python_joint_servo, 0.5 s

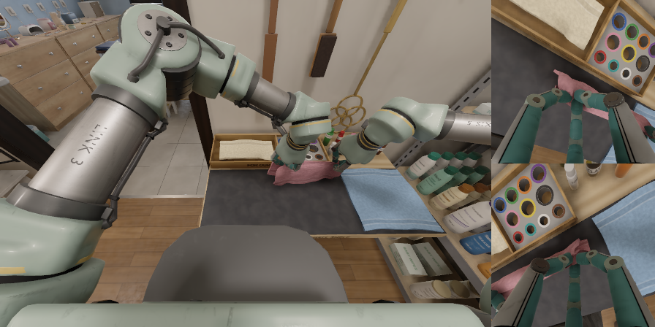R joints 114 63 -118 123 -126 81 9, 477 -319 118, 34 0 -94, -81 -50 -29, 5, tips 0 -7 147, 10 7 142, -9 8 147. L joints 114 -12 -116 91 -107 75 51, 477 -137 119, 34 0 -94, 82 -50 30, 2, tips 0 10 143, 7 -6 142, -7 3 140. Torso joints 268. Base. Head 0 49. Camera 104 -3 541, 66 0 -75, 0 -100 0
right.servo_j([1.982, 1.097, -2.065, 2.149, -2.197, 1.412, 0.156])
right.gripper.move(0.005)
right.move_thumb(0.000, -0.007, 0.147)
right.move_index(0.010, 0.007, 0.142)
right.move_middle(-0.009, 0.008, 0.147)
left.servo_j([1.990, -0.202, -2.020, 1.592, -1.873, 1.300, 0.883])
left.gripper.move(0.002)
left.move_thumb(0.000, 0.010, 0.143)
left.move_index(0.007, -0.006, 0.142)
left.move_middle(-0.007, 0.003, 0.140)
torso.move(0.268)
base.move(0.000, 0.000, 0.000)
head.move(0.000, 0.849)

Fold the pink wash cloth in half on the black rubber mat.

right.servo_j([1.968, 1.149, -2.084, 2.247, -2.227, 1.442, 0.187])
right.gripper.move(0.029)
right.move_thumb(0.000, 0.023, 0.126)
right.move_index(-0.014, -0.008, 0.122)
right.move_middle(0.025, -0.014, 0.115)
left.servo_j([1.975, -0.212, -2.004, 1.684, -1.887, 1.305, 0.981])
left.gripper.move(0.019)
left.move_thumb(0.000, -0.010, 0.130)
left.move_index(-0.019, 0.011, 0.120)
left.move_middle(0.017, 0.010, 0.122)
